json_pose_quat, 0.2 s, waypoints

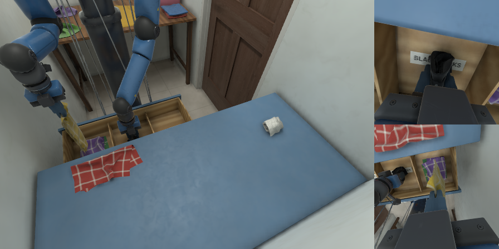R 287 -244 929, 0 0 -100, 0 -100 0, 3. L 293 -37 662, 0 0 -100, 0 -100 0, 27. Base. Camera 868 -17 1444, -55 27 -79, 41 91 2
{"right": {"position": [0.287, -0.244, 0.929], "rotation": [0.001, -1.000, 0.000, 0.000], "gripper": 0.003}, "left": {"position": [0.293, -0.037, 0.662], "rotation": [0.001, 1.000, -0.001, -0.001], "gripper": 0.027}, "base": [0.000, 0.000, 0.000]}

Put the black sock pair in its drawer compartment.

{"right": {"position": [0.287, -0.243, 0.930], "rotation": [0.001, -1.000, 0.002, -0.002], "gripper": 0.000}, "left": {"position": [0.292, -0.027, 0.656], "rotation": [-0.002, 1.000, -0.001, 0.000], "gripper": 0.026}}
